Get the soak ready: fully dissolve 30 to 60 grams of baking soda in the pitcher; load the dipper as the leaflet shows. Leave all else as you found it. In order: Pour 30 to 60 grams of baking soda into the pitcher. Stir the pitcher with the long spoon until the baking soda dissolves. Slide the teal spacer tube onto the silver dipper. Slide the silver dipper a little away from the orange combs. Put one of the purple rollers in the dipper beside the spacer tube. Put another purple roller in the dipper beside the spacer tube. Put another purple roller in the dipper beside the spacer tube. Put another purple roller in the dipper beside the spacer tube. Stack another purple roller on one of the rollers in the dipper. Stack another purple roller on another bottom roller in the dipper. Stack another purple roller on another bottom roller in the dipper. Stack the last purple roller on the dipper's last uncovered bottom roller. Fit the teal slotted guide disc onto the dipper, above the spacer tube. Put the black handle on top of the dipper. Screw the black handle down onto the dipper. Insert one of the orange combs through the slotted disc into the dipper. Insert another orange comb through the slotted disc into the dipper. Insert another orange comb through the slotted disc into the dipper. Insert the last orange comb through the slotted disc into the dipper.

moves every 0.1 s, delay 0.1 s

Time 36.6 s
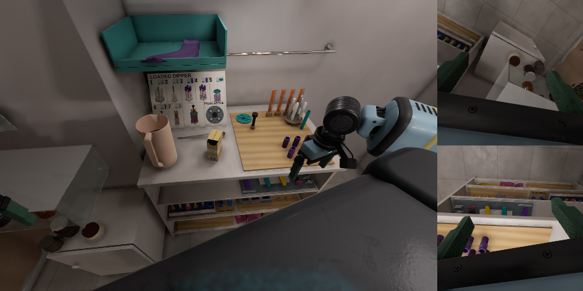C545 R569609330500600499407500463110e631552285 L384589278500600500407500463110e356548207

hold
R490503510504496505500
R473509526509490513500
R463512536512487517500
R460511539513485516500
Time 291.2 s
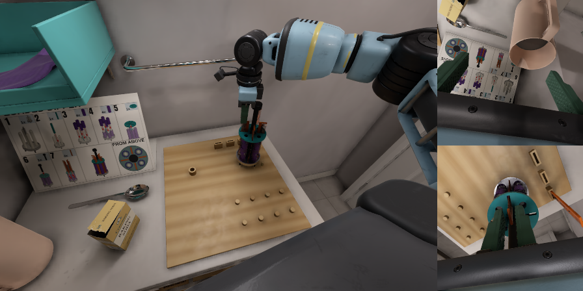C545 R516580365501600500504500600023e579522321 L391548259484590540407500463110e359545191

R495489513501468500500e489497502
R498497515500462500500e489501503
R499500516500460500500e490504503
R499503516500459499500e489505503
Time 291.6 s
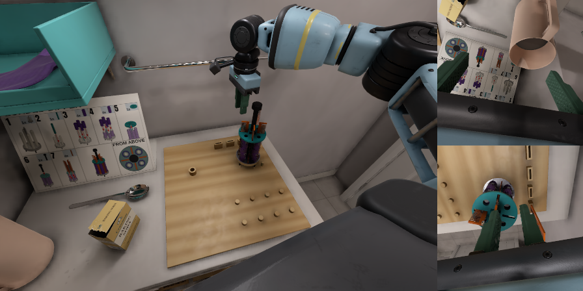C545 R515577371501600501452500588028e575523322 L391549259484590540407500463110e359545191

R500502516500458499500e490504502
R503502514500458500500
R506501513501458500500
R509502511501458500500
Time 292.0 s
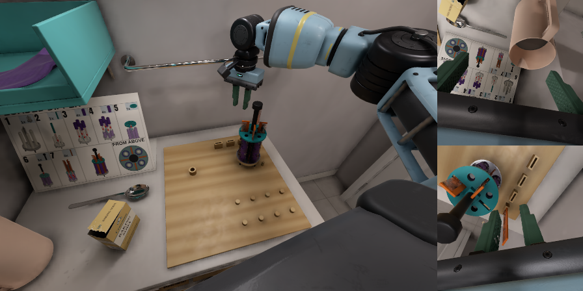C545 R516577376500600501413500549028e572524323 L391548259484590540407500463110e359545191

R512503509500458499500
R513502508500458499500e503501500
R514503508500458499500e504500499
R514502509500458500500
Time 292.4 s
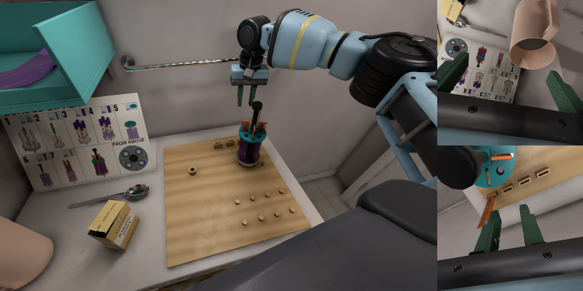C545 R521579381500600501401500487028e573526323 L391548259484590540407500463110e359545191

R514503509500458500500
R513503508500458499500
R513502508500458499500
R514502508501458499500e503500500
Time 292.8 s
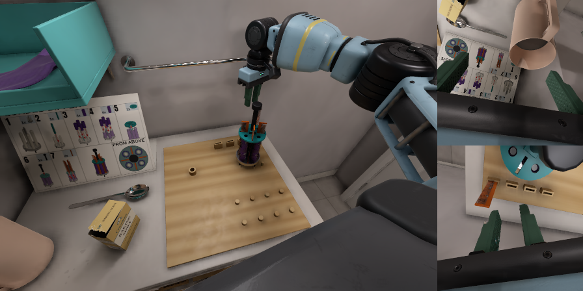C545 R527580385500600500434500425028e574529323 L391549259484590540407500463110e359545191

R514502508501458499500
R514502508500458499500
R514504508500459499500
R512505508500463500500
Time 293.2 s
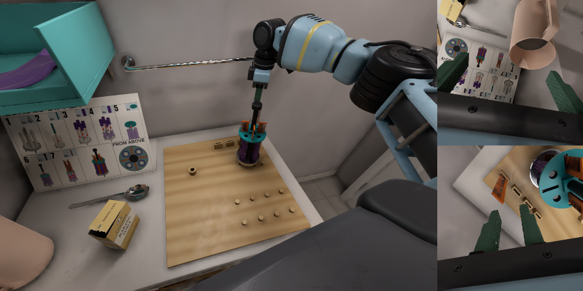C545 R534581389500600500491500400028e575530323 L391548259484590540407500463110e359545191

R509508506500469500500
R506510504500479499500
R503508503501489499500
R501505501
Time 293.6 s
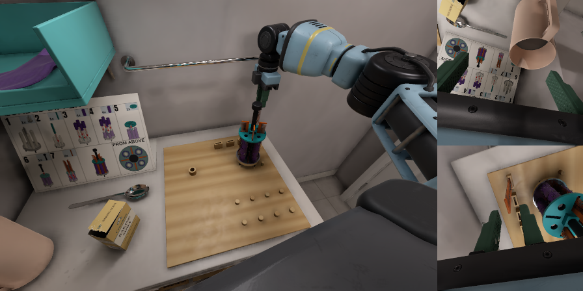C545 R537585390500600500523500403028e575532323 L391548259484590540407500463110e359545191

R500502500500499500500
hold
hold
R501507499e502499500
